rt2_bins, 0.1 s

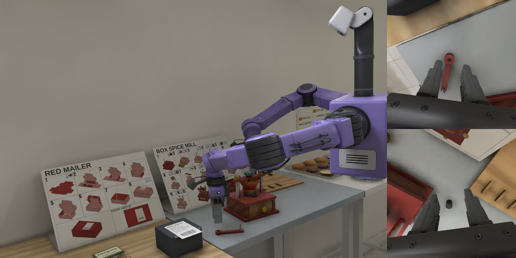R 520 -89 111, 0 0 -100, 26 -96 0, 44. L 484 308 63, 0 0 -100, 60 -80 0, 34. Base. Camera -137 1360 568, 55 -82 -15, -84 -54 -7

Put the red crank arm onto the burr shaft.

0 128 128 128 128 128 128 136 128 129 121 128 128 128 163 128 128 128
